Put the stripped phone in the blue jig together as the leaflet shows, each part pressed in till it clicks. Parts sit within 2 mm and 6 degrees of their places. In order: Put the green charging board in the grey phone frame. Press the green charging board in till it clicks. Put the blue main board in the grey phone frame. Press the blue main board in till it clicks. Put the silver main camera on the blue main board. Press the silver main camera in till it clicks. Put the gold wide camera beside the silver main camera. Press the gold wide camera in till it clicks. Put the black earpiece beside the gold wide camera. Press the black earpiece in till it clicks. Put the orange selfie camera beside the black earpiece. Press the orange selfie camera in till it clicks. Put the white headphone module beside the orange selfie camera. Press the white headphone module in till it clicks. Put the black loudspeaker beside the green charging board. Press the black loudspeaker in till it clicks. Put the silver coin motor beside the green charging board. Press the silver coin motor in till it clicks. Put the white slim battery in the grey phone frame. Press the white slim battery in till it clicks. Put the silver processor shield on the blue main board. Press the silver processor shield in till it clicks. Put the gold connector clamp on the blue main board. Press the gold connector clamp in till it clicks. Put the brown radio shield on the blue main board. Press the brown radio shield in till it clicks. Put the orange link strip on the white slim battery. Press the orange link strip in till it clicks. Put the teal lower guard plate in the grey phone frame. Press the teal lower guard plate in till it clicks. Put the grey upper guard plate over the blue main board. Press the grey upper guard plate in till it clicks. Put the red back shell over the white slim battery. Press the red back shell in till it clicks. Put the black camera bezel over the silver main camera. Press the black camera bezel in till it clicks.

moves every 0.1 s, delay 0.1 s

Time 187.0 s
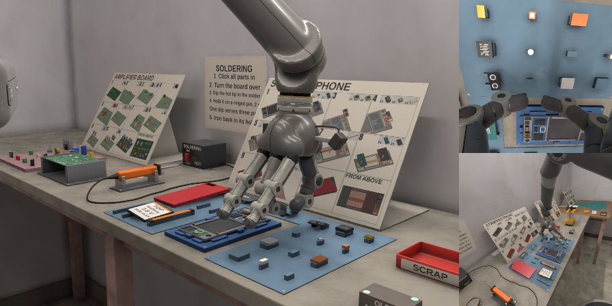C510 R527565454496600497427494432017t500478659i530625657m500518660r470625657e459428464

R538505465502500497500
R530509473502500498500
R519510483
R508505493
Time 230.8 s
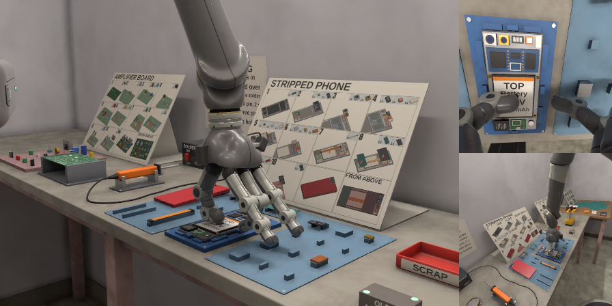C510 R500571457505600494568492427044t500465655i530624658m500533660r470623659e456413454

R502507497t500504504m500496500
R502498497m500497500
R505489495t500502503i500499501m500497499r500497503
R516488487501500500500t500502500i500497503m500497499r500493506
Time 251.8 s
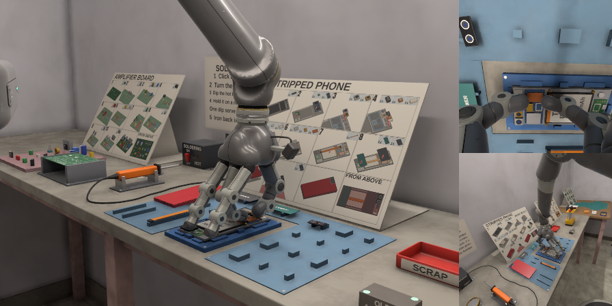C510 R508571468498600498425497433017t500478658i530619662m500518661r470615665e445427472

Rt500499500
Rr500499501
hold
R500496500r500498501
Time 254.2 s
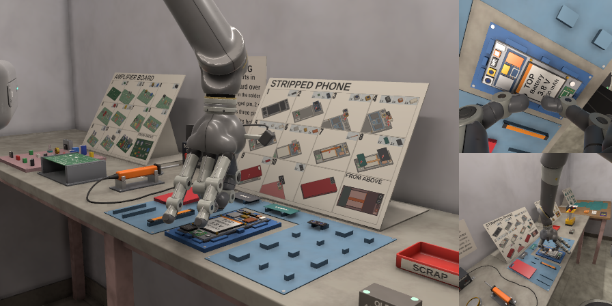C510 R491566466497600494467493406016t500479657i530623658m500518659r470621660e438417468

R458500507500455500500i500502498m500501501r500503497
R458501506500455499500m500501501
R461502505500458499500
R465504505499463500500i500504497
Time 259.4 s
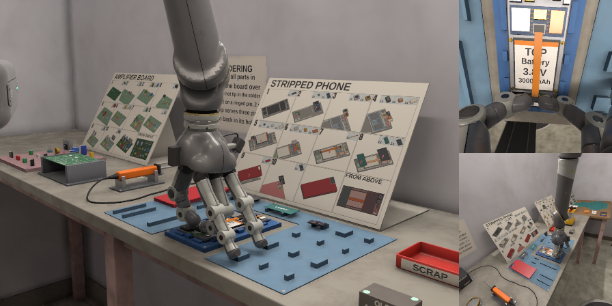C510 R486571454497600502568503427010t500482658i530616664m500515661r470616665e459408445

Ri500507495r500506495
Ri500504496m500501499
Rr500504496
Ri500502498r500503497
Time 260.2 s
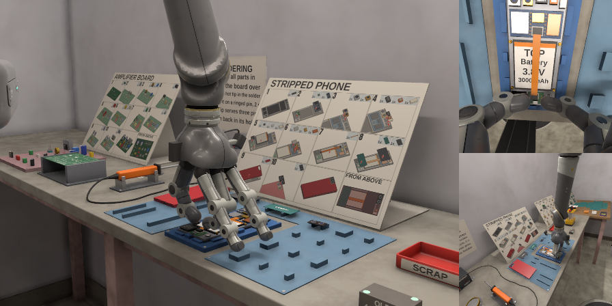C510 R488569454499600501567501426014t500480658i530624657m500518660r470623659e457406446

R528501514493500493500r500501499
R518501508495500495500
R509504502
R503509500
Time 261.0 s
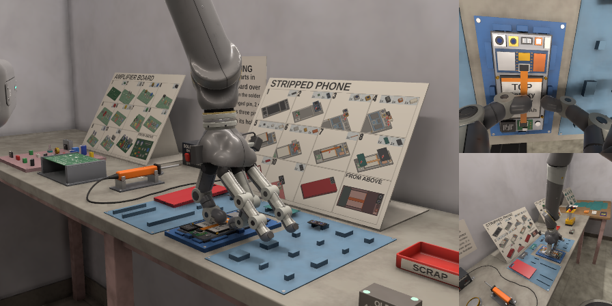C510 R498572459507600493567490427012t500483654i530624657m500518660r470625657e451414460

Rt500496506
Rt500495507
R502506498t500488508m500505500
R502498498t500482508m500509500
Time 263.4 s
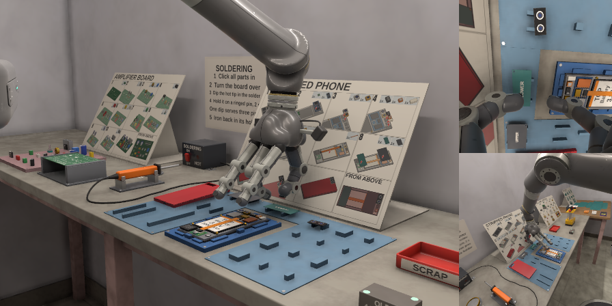C510 R522566487493599493428490431032t500471658i530624657m500526660r470625657e446442479

R499513500
R500513498
R499510498
R498505498
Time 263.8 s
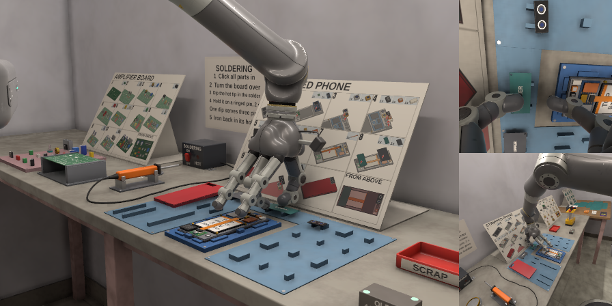C510 R521572487493599493428490431032t500471658i530624657m500526660r470625657e446446480

R497502497
R496501496
R496501495
R496501495499500501500t500500501
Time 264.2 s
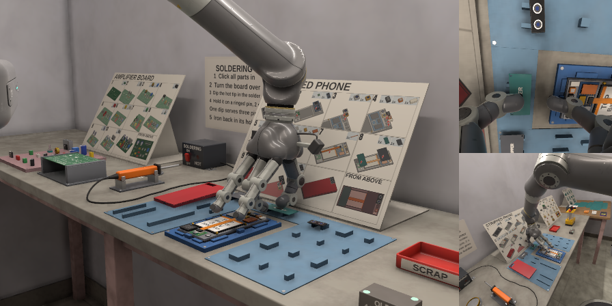C510 R520572486493600494428490431032t500472657i530624657m500526660r470625657e446445480

R497501495
R497501495
R497502495
R497502496
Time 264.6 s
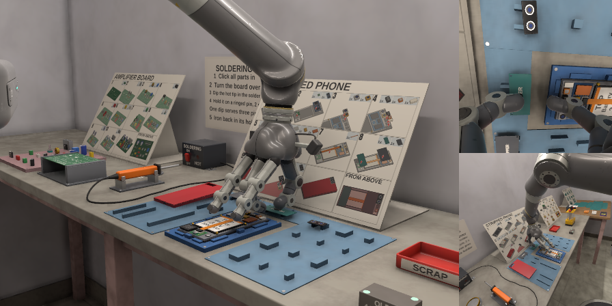C510 R519572484493599493428490431032t500472658i530624657m500526660r470625657e446444480

hold
Rt500500501
hold
R500500500
R500497500t500498501m500502500
R500494500
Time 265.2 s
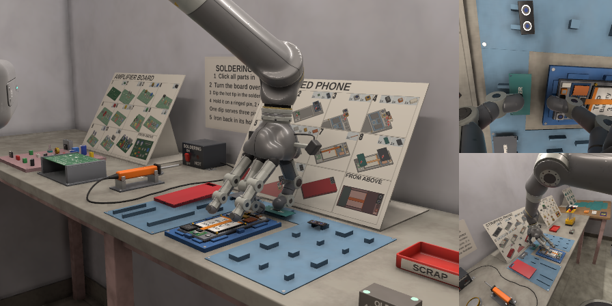C510 R519572483492599493428490431032t500472658i530624657m500526660r470625657e445444480

R501491501
R504493503t500499500
R508497506501500499500
R511501507
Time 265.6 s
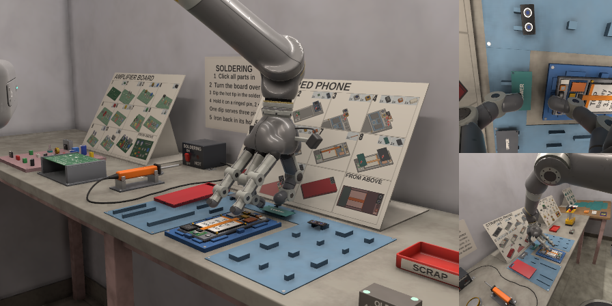C510 R519569484492599493429489431035t500470658i530624657m500528660r470625657e445442479

R510502507501500499500
R505502504
hold
R500500500
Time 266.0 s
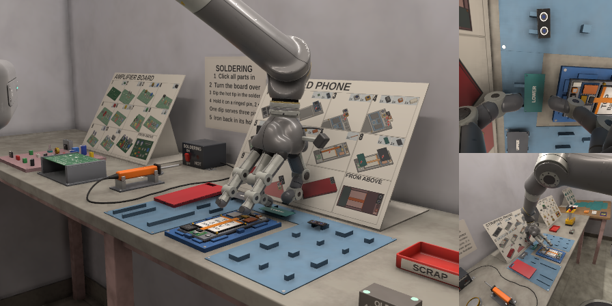C510 R523570487493600494428491431035t500470658i530624657m500528660r470625657e447445479

hold
R500501500t500501500m500499500
R500505500t500502499i500497503m500498499r500497503
R499509500i500501500m500498500r500499500
R500509500500499500500i500498502m500498499r500498501
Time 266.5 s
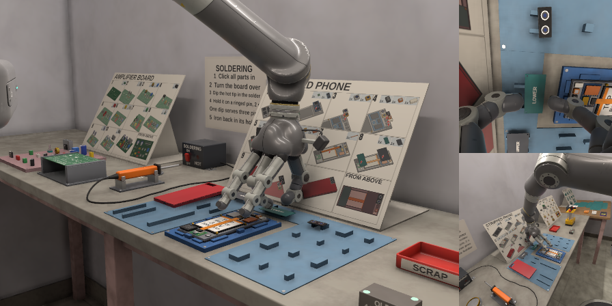C510 R523571487494600494428491431033t500471658i530623658m500527660r470624658e447445479

R500506500i500496503m500499500r500498502
Ri500495504r500499500
Ri500503498m500500501r500505496
Rt500503501m500497501r500505495
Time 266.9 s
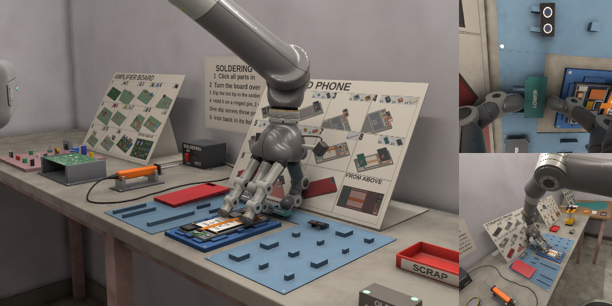C510 R523573487494600494429491430031t500472657i530620661m500526659r470619662e448447480

Rt500504500m500496500
Rt500504500m500495500
Rt500504500m500495500
Rm500495500
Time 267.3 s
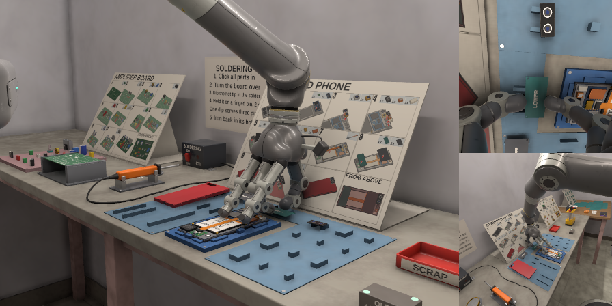C510 R523573487494600494429491430024t500475658i530625657m500522660r470619662e448447480

Rt500499500m500499500
Ri500497503m500498498r500503497
Rt500499499i500496504r500502498
R500501500t500501499m500497499r500502499
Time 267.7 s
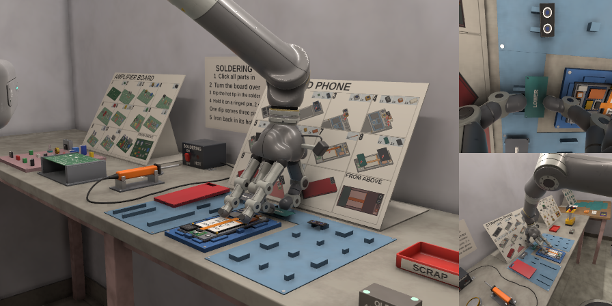C510 R523573487494600494429491430023t500475658i530624658m500521660r470618662e448447480

Ri500497502
Rr500501499
R500500500i500498501
R500496500t500501500i500497503r500498501
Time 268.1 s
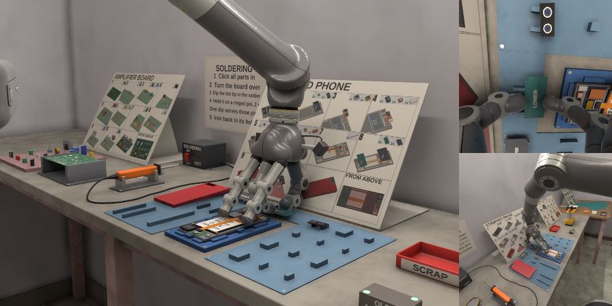C510 R523573487494600494429491430023t500475657i530619661m500521660r470620661e448447480

R498492498i500497502m500498499
R491489491r500498501
R481487484501501499500t500501500i500502498
R471489475502501498500
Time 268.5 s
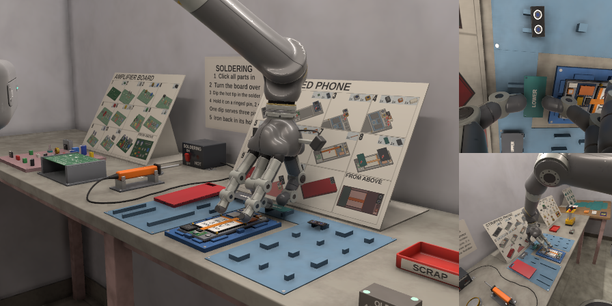C510 R520570484494600494429492430020t500475658i530613667m500519660r470617663e446443479

R463491468502501498500m500499500r500501500
R458495464501501499500r500501499
R456497462501501499500i500505496
R457500462502501498500t500501500i500505496r500502498
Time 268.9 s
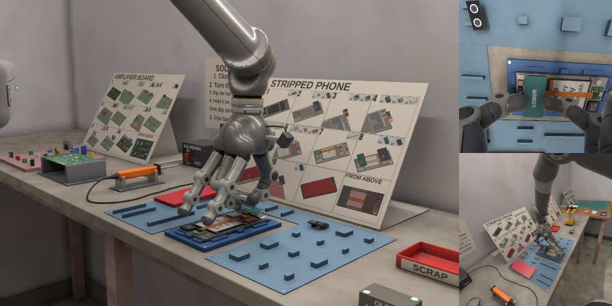C510 R503567470497600498428496431020t500476658i530617664m500519660r470617663e437429477

R460503465t500502500i500505496m500501500r500505496
R468508472500501499500i500505495r500506495
R478510481i500504496m500501500r500505496e501496497
R489506489500500500500i500504496m500501500e501500500
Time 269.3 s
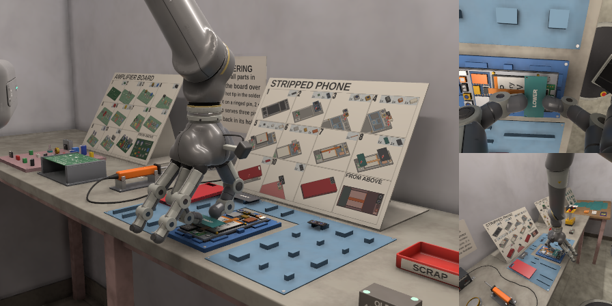C510 R488568457500600500427500432020t500477658i530621660m500520660r470621659e434418471

R496502496t500501500e500501500
hold
hold
hold
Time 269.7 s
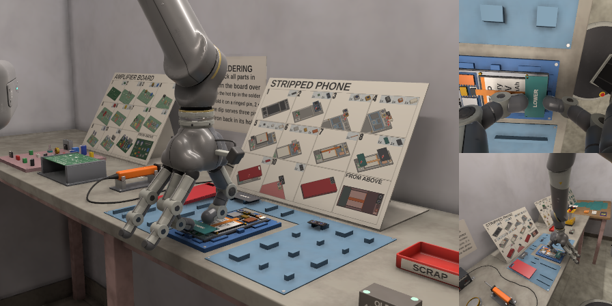C510 R485570455500600500427500432020t500477658i530621660m500521660r470625657e434418471

R501502501i500505496
R501503501
hold
R500501500t500496500i500501499m500504500
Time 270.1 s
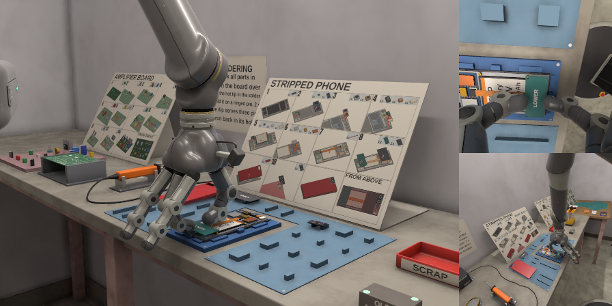C510 R486571455500600500427500432020t500478658i530625657m500521660r470625657e434418471

Rt500492501m500508500
Rt500491501m500508500
Rt500495500m500504500
hold
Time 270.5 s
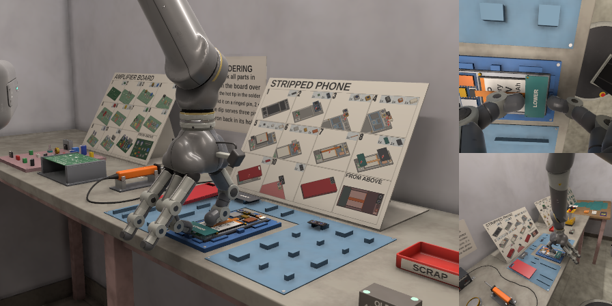C510 R486571455500600500427500432033t500471658i530625656m500528660r470625657e435419471

Rm500499500
R500499500t500501500
R500495500t500501500
R500492500
R500494499
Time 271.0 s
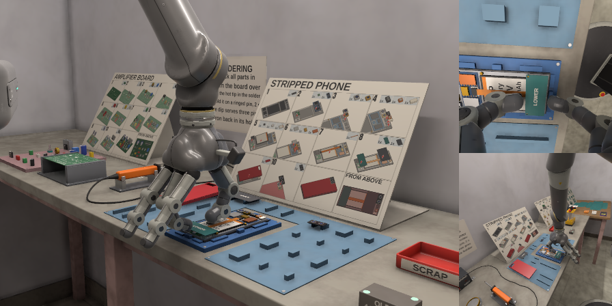C510 R486569455500600500427500432033t500471658i530625656m500527660r470625657e434418471

hold
R500500500
hold
R498500499500500501500
R492500493497500503500
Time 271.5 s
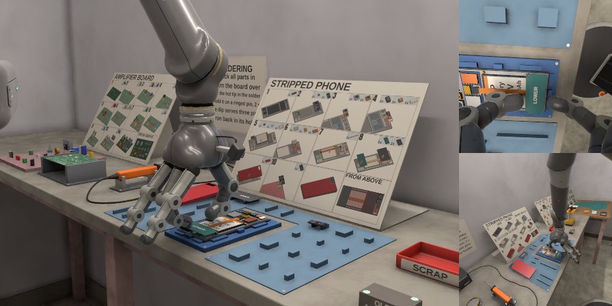C510 R486568455500600500427500432033t500471658i530625656m500527660r470625657e433417470

R487500487494500506500
R488500489495500505500
R493501493497500503500
R496504496
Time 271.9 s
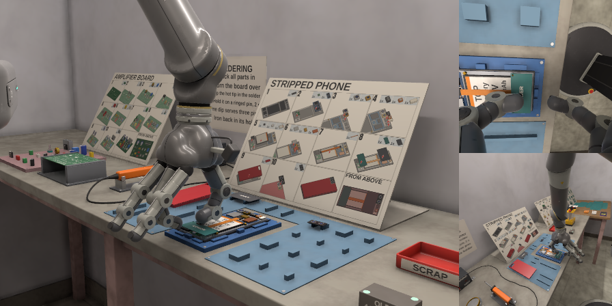C510 R482568451494600495427492432033t500471658i530625656m500527660r470625657e432418472

R499508499
R500511500500500501500
R500512500
R499511499t500498503
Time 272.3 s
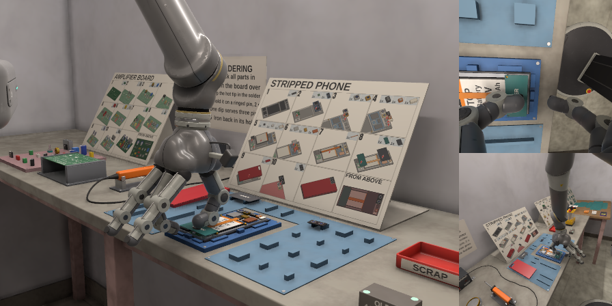C510 R480571450493600494427490432031t500473655i530625656m500527660r470625657e433420473

R498509498
Rt500495506
Rt500494507
R497506498t500489508m500504500
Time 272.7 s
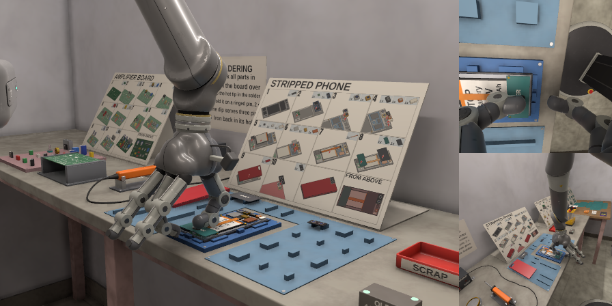C510 R481571450493600495427492432030t500474653i530625656m500527660r470625657e434420473

R498497498t500487508
R499488500t500486508
R504484511t500488506
R509484522t500498500
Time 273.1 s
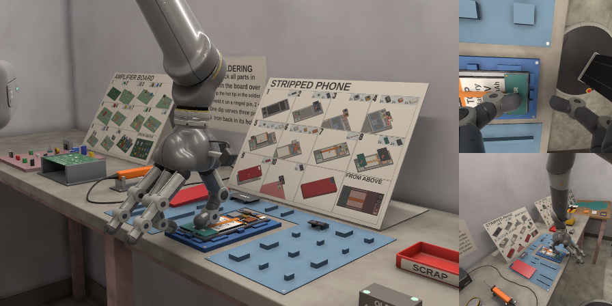C510 R480570450493600494427491432040t500467659i530625656m500530660r470625657e432418472

R514487534t500504497
R518490544t500506496
R521492552
R522494557500501500500
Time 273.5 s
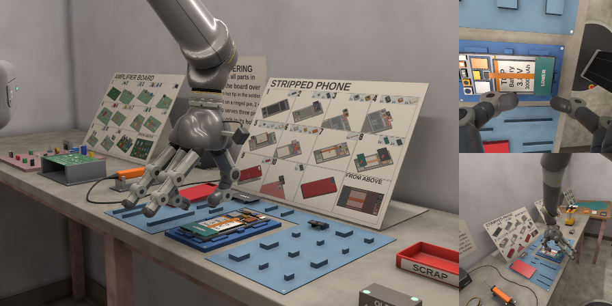C510 R486563464492599493427489432044t500464659i530625656m500531660r470625657e426420475

R523497558
R523500557
R521503554
R519506548
